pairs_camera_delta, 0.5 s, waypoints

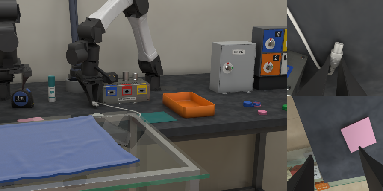R -410 -27 1459, -2 94 34, 95 -9 29, 75. L -178 21 1696, -10 92 38, -86 11 -49, 16. Camera 1263, 2 -97 -25

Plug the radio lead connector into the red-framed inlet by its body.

L: position x=+32 y=-26 z=-13 rotation rx=+0.5 ry=-46.3 rz=-8.8 grip=-10
